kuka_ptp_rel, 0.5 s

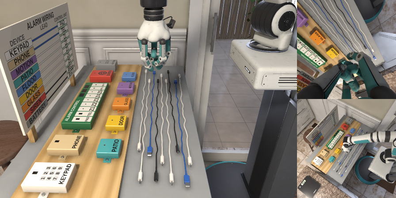R joints -22 11 114 0 55 -67, 487 173 1085, 0 0 -100, 1 100 0, 14, tips 0 30 93, 14 -4 147, 1 0 128, -8 12 147, 16 6 111. Torso joints 734. Base. Camera 472 915 1377, 4 -87 -49, -100 -4 -1

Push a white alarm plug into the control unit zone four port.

PTP_REL {A1 7.95, A2 1.47, A3 4.44, A4 -15.25, A5 -3.58, A6 10.99}
GRIP(19.4)
SET_middle({middle_x -1.7, middle_y -1.8, middle_z -1.9})
SET_little({little_x 0.2, little_y 0.0, little_z -1.1})
SET_base({forward -0.1, left -0.1, turn_left -0.04})
